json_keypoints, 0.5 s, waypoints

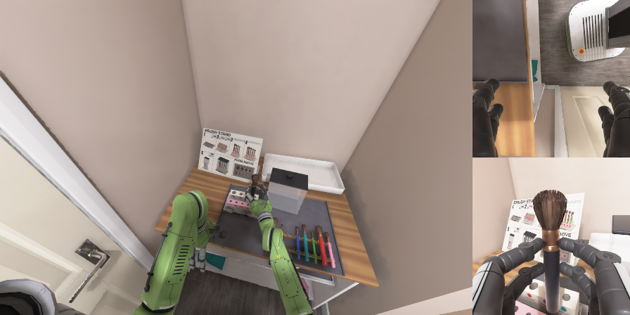R 632 -51 1005, 97 24 -3, 24 -97 -6, 16, tips 19 -16 146, 18 17 146, -18 17 146, -18 -16 146. L 366 131 987, 3 -5 -100, -98 20 -4, 126, tips 18 74 147, 18 -74 147, -18 -74 147, -18 74 147. Base. Camera 118 5 1606, 78 5 -62, 6 -100 0
{"right": {"points": [515.8, -79.8, 1009.0, 627.9, -33.4, 1006.5, 636.5, -68.4, 1004.2], "thumb": [18.5, -15.6, 146.2], "index": [18.4, 16.6, 145.9], "middle": [-18.4, 16.6, 146.3], "ring": [-18.4, -15.6, 146.0]}, "left": {"points": [361.9, 136.7, 1106.6, 294.0, 145.5, 983.9, 437.0, 116.1, 989.6], "thumb": [18.4, 74.0, 146.6], "index": [18.4, -74.1, 146.5], "middle": [-18.4, -74.1, 146.5], "ring": [-18.4, 74.1, 146.5]}, "base": [0.0, 0.0, 0.000]}

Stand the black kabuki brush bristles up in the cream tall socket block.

{"right": {"points": [571.2, -44.2, 1007.5, 662.6, 33.9, 1014.1, 675.1, 16.4, 1014.1], "thumb": [18.5, -3.1, 141.0], "index": [18.4, -2.9, 137.8], "middle": [-18.4, -3.9, 137.4], "ring": [-18.4, 2.7, 137.7]}, "left": {"points": [361.8, 136.8, 1106.6, 293.8, 145.5, 983.9, 436.8, 116.1, 989.7]}, "base": [0.1, 0.0, 0.000]}
